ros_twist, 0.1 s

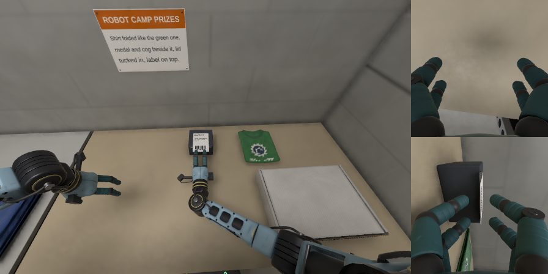R 545 -2 74, 100 -4 -6, 6 -1 100, 27, tips 18 -21 131, 19 21 132, -19 22 131, -19 -21 131. L 358 335 166, 21 3 -98, 16 -99 0, 99, tips 19 58 131, 19 -57 132, -19 -58 131, -19 58 131. Base. Head -3 49. Camera 130 -2 677, 66 -4 -75, -5 -100 0

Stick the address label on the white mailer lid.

right_twist: {linear: {x: 0.052, y: -0.002, z: -0.002}, angular: {x: -0.02, y: -0.03, z: -0.01}}
right_gripper: {position: 0.025}
right_thumb: {thumb_x: 0.000, thumb_y: 0.000, thumb_z: 0.000}
right_index: {index_x: 0.000, index_y: 0.000, index_z: 0.000}
right_middle: {middle_x: 0.000, middle_y: 0.000, middle_z: 0.000}
right_ring: {ring_x: 0.000, ring_y: 0.000, ring_z: 0.000}
left_twist: {linear: {x: 0.000, y: 0.000, z: 0.000}, angular: {x: 0.00, y: 0.00, z: 0.00}}
left_gripper: {position: 0.099}
left_thumb: {thumb_x: 0.000, thumb_y: 0.000, thumb_z: 0.000}
left_index: {index_x: 0.000, index_y: 0.000, index_z: 0.000}
left_middle: {middle_x: 0.000, middle_y: 0.000, middle_z: 0.000}
left_ring: {ring_x: 0.000, ring_y: 0.000, ring_z: 0.000}
cmd_vel: {linear: {x: 0.000, y: 0.000}, angular: {z: 0.00}}
head: {pan: 0.00, tilt: 0.00}
